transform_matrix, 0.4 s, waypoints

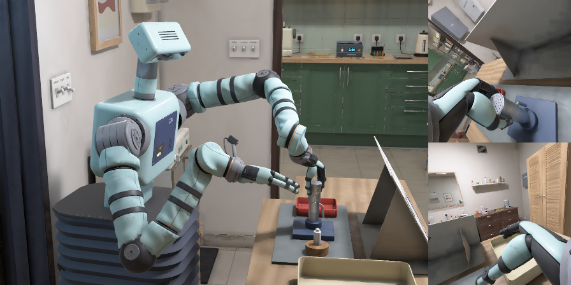R 489 -207 236, 57 62 -54, 78 -61 13, 81, tips 13 -10 103, 18 89 104, 3 90 105. L 545 54 144, 1 -1 -100, -50 -87 0, 28, tips 10 -18 105, 18 -59 105, 3 -58 106. Camera 726 -1706 729, -26 93 -24, 96 26 -1
right matrix: 0.242 0.782 0.574 0.489 0.496 -0.608 0.620 -0.207 0.834 0.135 -0.535 0.236; gripper: 0.081; thumb: 0.013 -0.010 0.103; index: 0.018 0.089 0.104; middle: 0.003 0.090 0.105
left matrix: 0.869 -0.495 0.007 0.545 -0.495 -0.869 -0.007 0.054 0.009 0.003 -1.000 0.144; gripper: 0.028; thumb: 0.010 -0.018 0.105; index: 0.018 -0.059 0.105; middle: 0.003 -0.058 0.106

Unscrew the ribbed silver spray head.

right matrix: 0.242 0.782 0.574 0.490 0.497 -0.608 0.619 -0.207 0.833 0.135 -0.536 0.236
left matrix: 0.839 -0.544 0.002 0.545 -0.544 -0.839 -0.005 0.053 0.004 0.003 -1.000 0.145; gripper: 0.029; thumb: 0.010 -0.017 0.105; index: 0.018 -0.060 0.105; middle: 0.003 -0.059 0.106
